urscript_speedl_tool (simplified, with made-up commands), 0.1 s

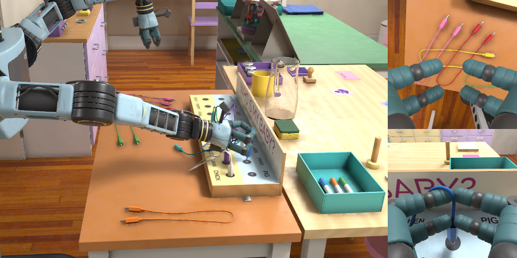R 187 585 1199, 98 20 9, 10 0 -100, 0, tips 19 -6 109, 19 8 109, -19 9 109, -19 -8 108. L -141 472 1707, 16 99 5, 29 0 -96, 19, tips 19 18 109, 19 -18 109, -19 -18 109, -19 18 109. Base. Camera 696, 1 42 91, 100 -2 0

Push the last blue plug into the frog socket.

right: speedl(in_tool([-0.018, 0.001, 0.008, 0.00, 0.00, 0.00]), a=5)
right: rq_move(255)
right: set_thumb([0.000, 0.000, 0.000])
right: set_index([0.000, 0.000, 0.000])
right: set_middle([0.000, 0.000, 0.000])
right: set_ring([0.000, 0.000, 0.000])
left: speedl(in_tool([0.000, 0.000, 0.000, 0.00, 0.00, 0.00]), a=5)
left: rq_move(210)
left: set_thumb([0.000, 0.000, 0.000])
left: set_index([0.000, 0.000, 0.000])
left: set_middle([0.000, 0.000, 0.000])
left: set_ring([0.000, 0.000, 0.000])
set_base([0.000, 0.000, 0.00])
